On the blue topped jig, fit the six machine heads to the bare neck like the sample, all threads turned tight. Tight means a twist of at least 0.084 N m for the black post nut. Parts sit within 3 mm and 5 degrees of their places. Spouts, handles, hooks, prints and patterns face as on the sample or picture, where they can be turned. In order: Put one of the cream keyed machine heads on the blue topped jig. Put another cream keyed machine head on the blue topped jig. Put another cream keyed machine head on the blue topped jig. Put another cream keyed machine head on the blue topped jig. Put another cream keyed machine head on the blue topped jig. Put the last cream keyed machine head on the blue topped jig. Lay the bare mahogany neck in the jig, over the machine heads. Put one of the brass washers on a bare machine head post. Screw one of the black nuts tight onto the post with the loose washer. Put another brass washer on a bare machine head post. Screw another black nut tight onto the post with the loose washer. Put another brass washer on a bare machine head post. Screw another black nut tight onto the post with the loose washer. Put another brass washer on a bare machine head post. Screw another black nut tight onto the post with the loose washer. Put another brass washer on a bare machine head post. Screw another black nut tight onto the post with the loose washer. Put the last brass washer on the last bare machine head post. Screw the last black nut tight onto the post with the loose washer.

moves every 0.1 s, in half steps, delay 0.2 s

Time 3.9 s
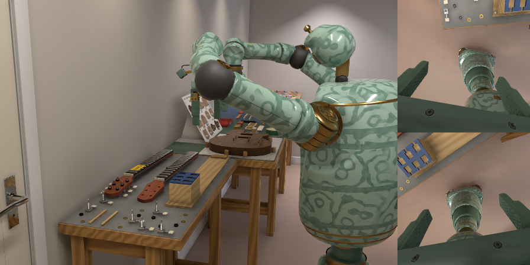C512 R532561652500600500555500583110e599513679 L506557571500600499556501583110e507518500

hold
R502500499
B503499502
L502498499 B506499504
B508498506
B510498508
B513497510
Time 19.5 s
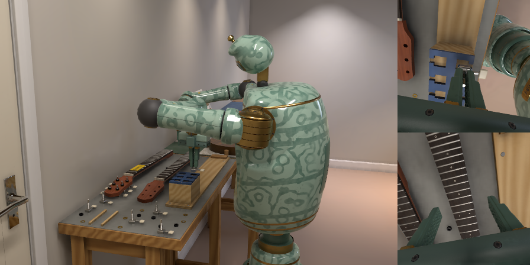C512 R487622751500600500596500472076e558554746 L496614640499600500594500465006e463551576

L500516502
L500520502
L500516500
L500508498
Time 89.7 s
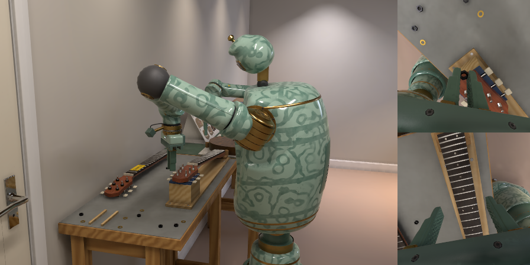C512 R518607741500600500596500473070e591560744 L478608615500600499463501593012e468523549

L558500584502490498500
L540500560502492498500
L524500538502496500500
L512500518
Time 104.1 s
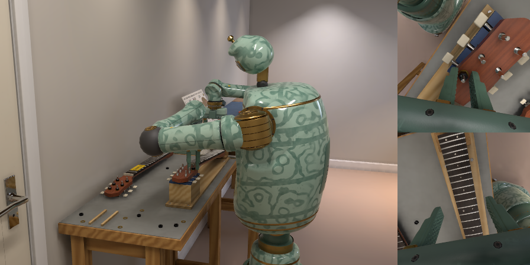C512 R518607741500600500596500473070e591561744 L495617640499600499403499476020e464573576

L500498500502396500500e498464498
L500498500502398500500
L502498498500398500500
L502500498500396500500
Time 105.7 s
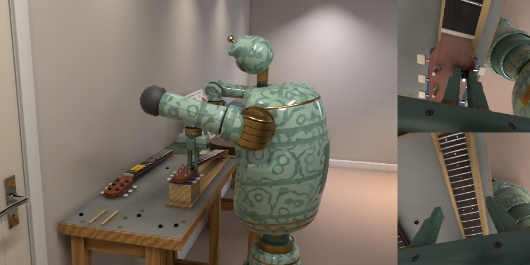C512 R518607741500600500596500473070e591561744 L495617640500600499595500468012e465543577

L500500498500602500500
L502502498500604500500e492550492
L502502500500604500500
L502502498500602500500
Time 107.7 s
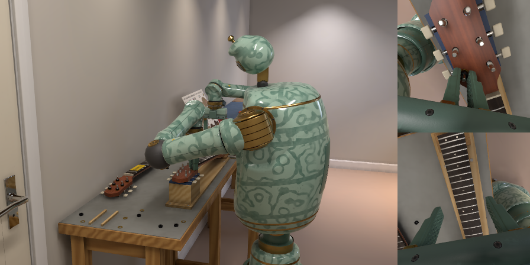C512 R518607742500600500596500473070e591561744 L496617641500600500448500585012e468586578

hold
hold
L498504498498494500510
L500504498498488500508
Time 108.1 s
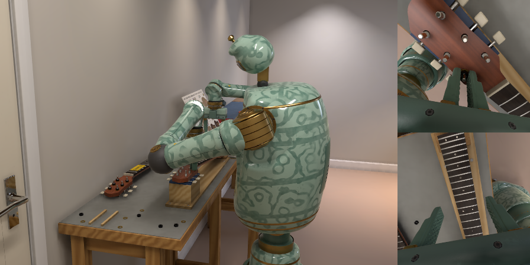C512 R518607742500600500596500473070e591560744 L496617641500600500473500596012e470589578

L500502498500474500500
L500498500500458502500
L502498500500434500500
L500498500500414500500
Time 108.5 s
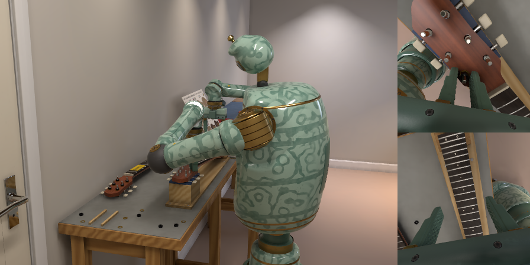C512 R518607741500600500596500473070e591560744 L496617640500600500463500593020e469588578

L500498498500408500500e486470494
L500500498500406500500
L500500500500406500500
L500498500500406500500
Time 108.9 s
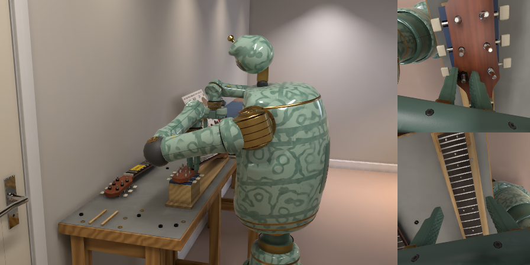C512 R518607741500600500596500473070e591561744 L496617640500600499417501556020e467582577

L500498500502406502500e492466496
L502498500502406502500
L502498498500406500500
L500498498500406498500
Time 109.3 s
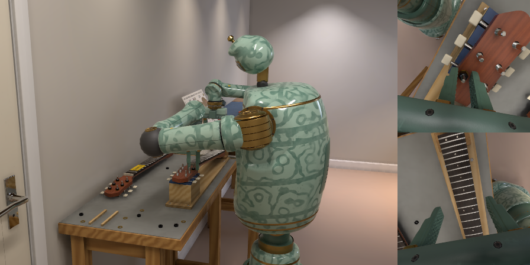C512 R518607741500600500596500473070e591561744 L496617641500600499401500487020e464574576

L500498500500406500500e496468500
L500498500500408500500
L502498500500408500500
L500498500500408500500
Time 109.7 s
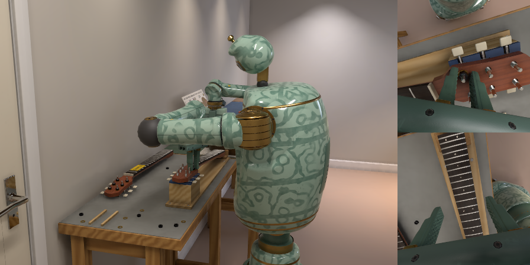C512 R518607741500600500596500473070e591560744 L496617640500600499434499425020e463566576

L500500498500412500500
L500500498500422500480
L502498500500444500500
L502498500500470500500
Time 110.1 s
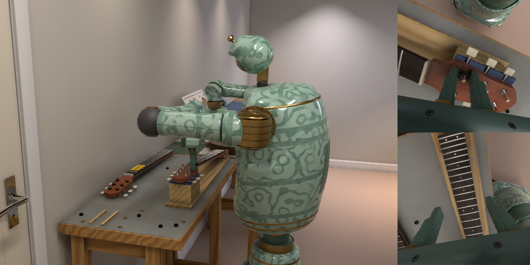C512 R518607741500600500596500473070e591561744 L496617640500600499498499400020e463557576

L502498500500510500500
L502498498500550500500e498528498
L500500498500578500500
L500500500500596500500
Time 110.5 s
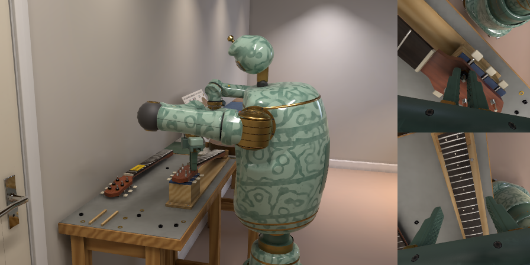C512 R518607741500600500596500473070e591561744 L496617640500600499520499402012e463554576

L502500500500602500500
L502500498500602500500
L502500498500602500500e504546500
L502502498500602500500
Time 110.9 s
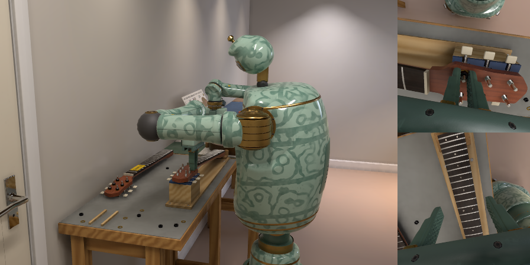C512 R518607741500600500596500473070e591561744 L496617640500600499454499411012e463563576

L502502498498602500500
L500502498498602500500
L500502498500602500500e510546502
L500502498500604500500
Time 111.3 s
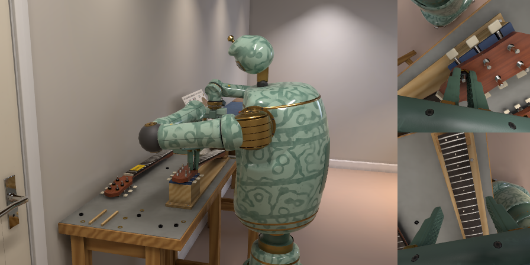C512 R518607742500600500596500473070e591561744 L496617641500600499405500469012e464572576

L500502498498604500500
L500502498498602500500e516542506
L500504498500598500500
L500504498500592500500
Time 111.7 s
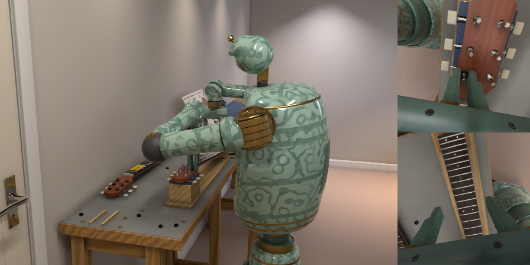C512 R518607742500600500596500473070e591561744 L496617641500600499411500546012e466580577

L500504498500580498500
L500504498498566498500
L500504498498540500500
hold
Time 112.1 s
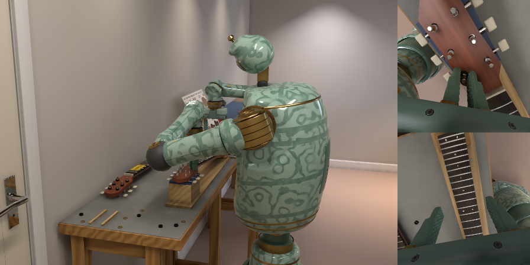C512 R518607742500600500596500473070e591560744 L496617641500600500460500592012e469587578

L500504498500502500500
hold
L500500500
hold
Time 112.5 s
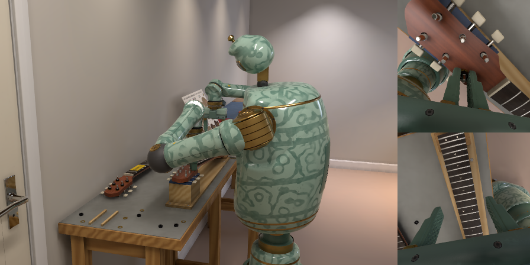C512 R518607741500600500596500473070e591560744 L496617641500600499477501597012e470588578

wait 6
L500500500500500500510
L500500500500500500508
hold
L502494498
L502488498
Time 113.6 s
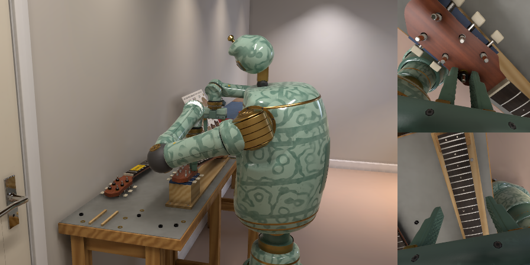C512 R518607741500600500596500473070e591560744 L496617641500600499477501597020e470588578

L500472498
L498452498500498500500
L482448486500480500500
L456456466500452500505
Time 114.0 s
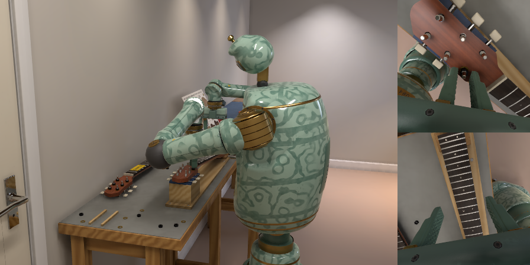C512 R518607741500600500596500473070e591560744 L496613640500600499477501597020e468585579

L430474446500428500500
L416496436502412500500e476480410
L412518432500408500500e486502406
L414536434500410500500e496516410
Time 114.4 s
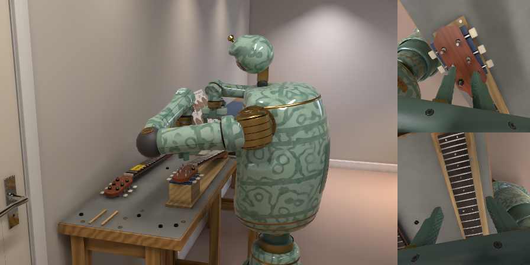C512 R518607741500600500596500473070e591560744 L484605632500600500439500579025e462573569

L420556438500414502500e506530420
L426574442500422502500e514546430
L432582446500428500500e520552442
L436582450500432500500e524552450
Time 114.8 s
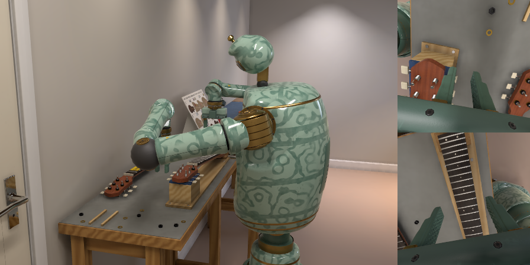C512 R518607741500600500596500473070e591560744 L466615618500600500403500523025e461577550

L446576456498442502500e524548464
L460570468498458502500e522542476
L478554482500476502500
L492534494
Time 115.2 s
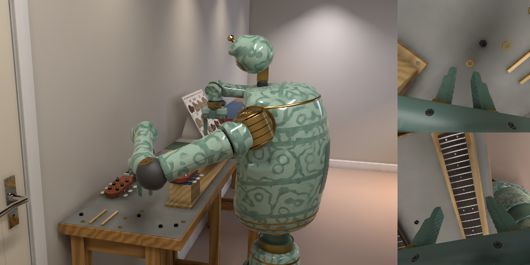C512 R518607741500600500596500473070e591560744 L452632608501600500403500476025e466588539

L500516500
hold
L502500500500500500500
hold
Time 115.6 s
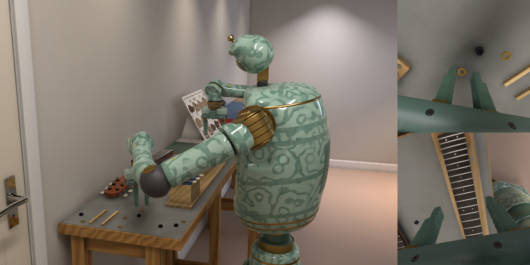C512 R518607741500600500596500473070e591560744 L450639607500600500405500469025e469593537

hold
L500502502
L500508506
L500516508
L500524508
L502524504
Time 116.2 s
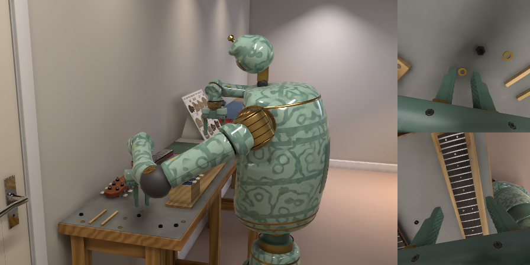C512 R518607741500600500596500473070e591560744 L450640608500600500405500469025e469594538

L502516502
L500508500
hold
hold
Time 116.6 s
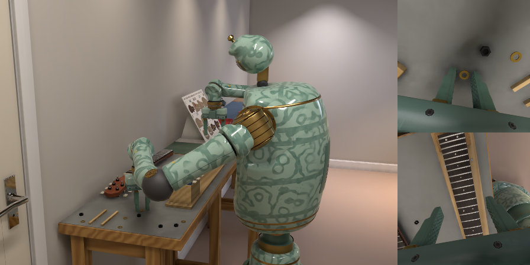C512 R518607741500600500596500473070e591560744 L450645609500600500405500469025e470597539

L500502498500500500475
hold
hold
hold
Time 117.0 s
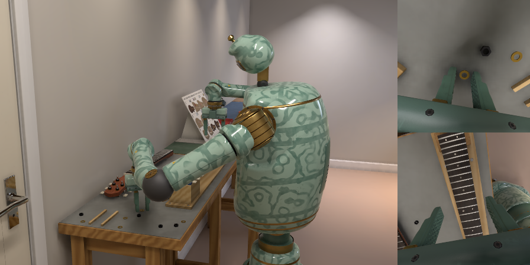C512 R518607741500600500596500473070e591560744 L450645609500600500405500469016e470597539

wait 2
L500492500
L502478502500498500500
L510454508500488500500
L520432520500472500500
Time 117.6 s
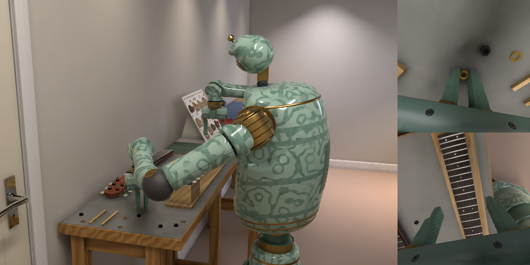C512 R518607741500600500596500473070e591560744 L450644609500600500405500469015e470596539

L540422542500446500500
L558418560500422500500
L566416568500410500500
L570416570502406498500
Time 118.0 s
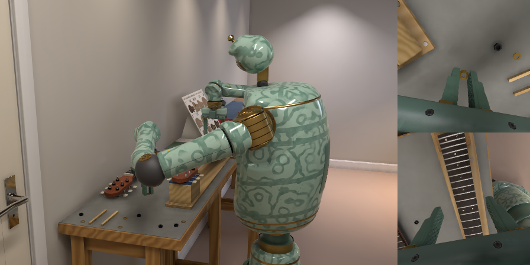C512 R518607741500600500596500473070e591560744 L457629615500600500419500441015e465587542

L574424572502402498500
L576436574500400498500
L572454572500404498500
L564472564502414500500e514444572
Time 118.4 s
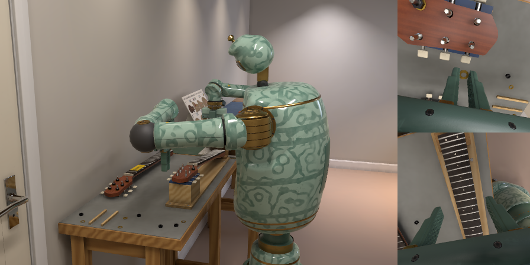C512 R518607741500600500596500473070e591560744 L472612630499600499479499402015e460565557

L546486546502438500500
L530494528502460498500
L514498514502480498500
L504500504500494500500
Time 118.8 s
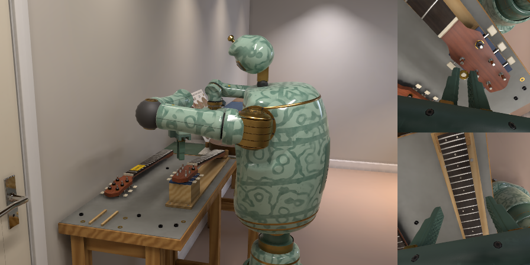C512 R518607742500600500596500473070e591560744 L484607642500600499534499406015e462552572

hold
hold
L502504500
L502510500
L502520500
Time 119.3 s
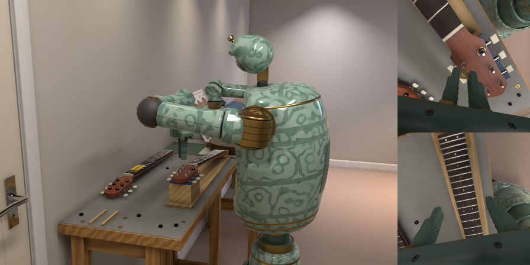C512 R518607741500600500596500473070e591560744 L485607643500600499540499408015e463550574

L502526502
L502528500
L502526500
L502524500
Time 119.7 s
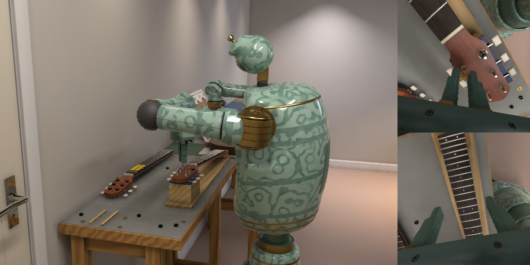C512 R518607741500600500596500473070e591560744 L486611644500600499540499408015e463553575

L500520500
L500512498
L500508498
hold
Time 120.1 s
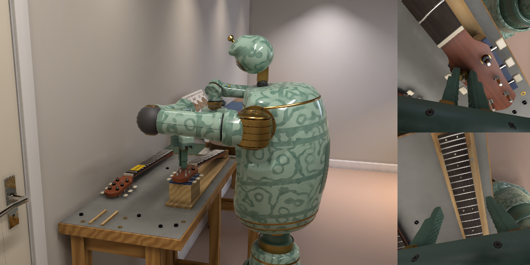C512 R518607741500600500596500473070e591560744 L486617644500600499539499408014e462557575

hold
hold
L500502500500500500510
L500502500500500500506
hold
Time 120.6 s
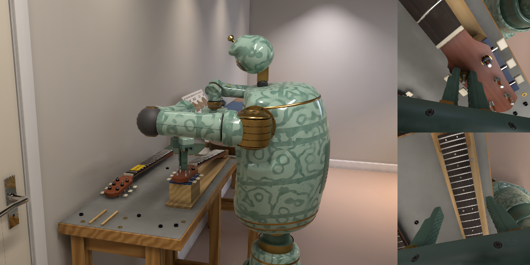C512 R518607741500600500596500473070e591560744 L486618644500600499539499408014e462558575

hold
L502496498
L502488498
L500470500
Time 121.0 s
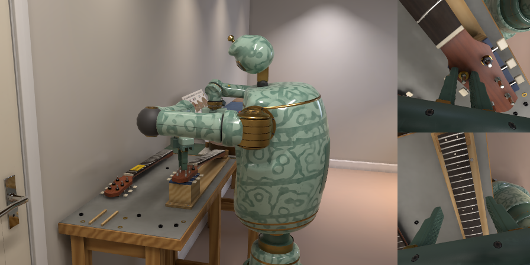C512 R518607741500600500596500473070e591560744 L486618644500600499540499408020e462558575

L500450500
L488444484500488500500
L468452456500470500500
L450476432500456500503
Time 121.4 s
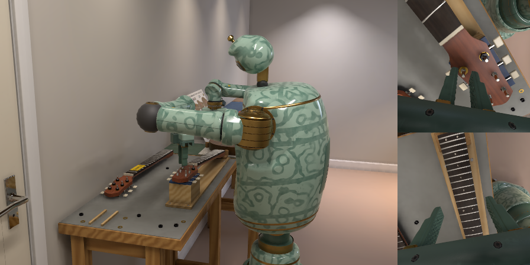C512 R518607741500600500596500473070e591560744 L486612644500600499539499408020e463553575

L438506414500446500500
L434532410500440500500
L436552412500440500500e496528406
L438562414500444500500e500542412
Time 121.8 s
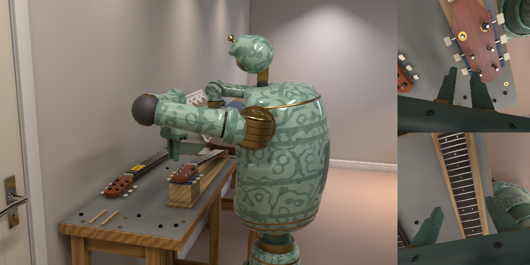C512 R518607741500600500596500473070e591560744 L476606630500600500566500425023e460547559

L440566416500444500500
L440568418498446500500
L442566420498448502500
L450564430500454502500
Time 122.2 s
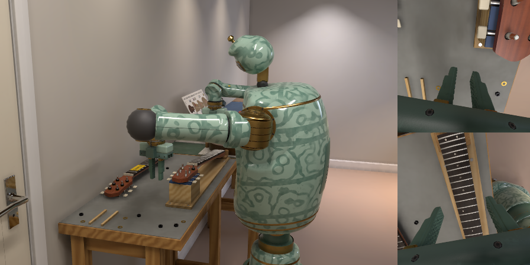C512 R518607741500600500596500473070e591561744 L462619611500600501592500461023e460555539

L462560446500464500500
L476548466500478500500
L490532486
L500518498
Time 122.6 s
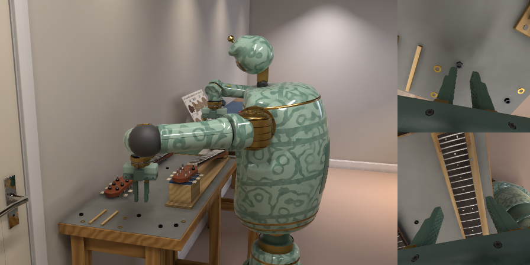C512 R518607741500600500596500473070e591561744 L450634597500600500600500495023e463562527

hold
hold
L500498500
hold
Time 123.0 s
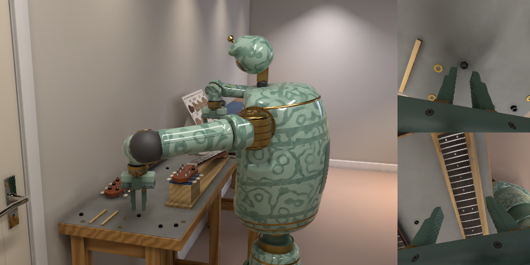C512 R518607741500600500596500473070e591561744 L449639595500600500600500499023e464565526

L500502502
L500508504
L500516506500502500500
L500524504
L500524502500502500500
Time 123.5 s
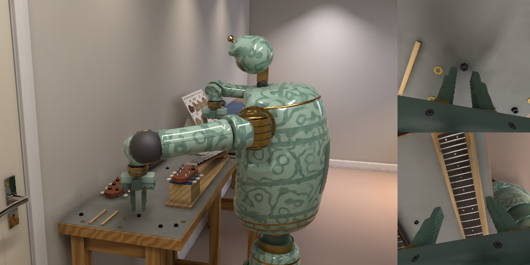C512 R518607741500600500596500473070e591561744 L449640595500600500600500498023e464566526

L502518500
L502508500
hold
L500500500
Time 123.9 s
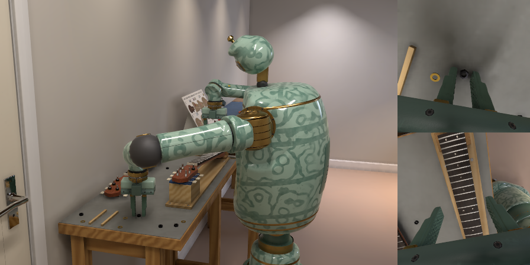C512 R518607741500600500596500473070e591561744 L449645596500600500600500497023e464569528

L500500500500500500477
hold
hold
hold
hold
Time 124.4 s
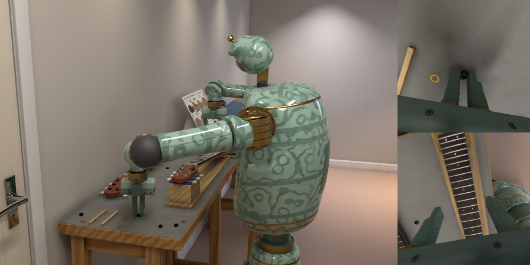C512 R518607741500600500596500473070e591561744 L449645596500600500600500497012e464569528

hold
L500488500
L504474502500496500500
L516456518500476500500
L528442538500450500500
L544432558500426500500
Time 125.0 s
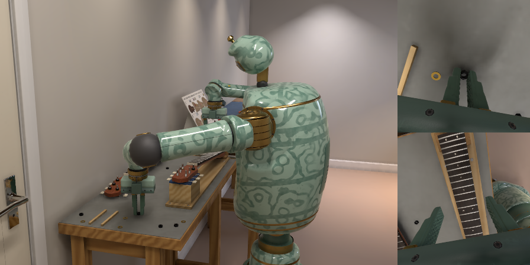C512 R518607741500600500596500473070e591561744 L449642596500600500600500498012e464567527

L554428572500410500500
L558426576500402498500
L558424576502400498500
L558428576502400498500
